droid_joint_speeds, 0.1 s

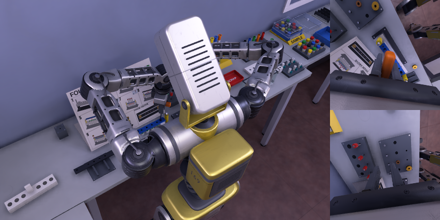R joints 96 64 -106 110 -91 79 -45, 408 -289 172, 0 0 -100, -100 -3 0, 26. L joints 101 4 -106 99 99 -74 137, 348 -56 194, 0 0 -100, -70 71 1, 15. Torso joints 474. Base. Camera -383 428 1216, 54 -37 -76, -53 -84 3

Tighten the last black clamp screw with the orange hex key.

[0.00, 0.00, 0.00, 0.00, 0.00, 0.00, 0.00, 0.76, -0.01, -0.01, 0.00, -0.01, -0.01, 0.00, 0.00, 1.00, 0.000, 0.000, 0.000, 0.00]
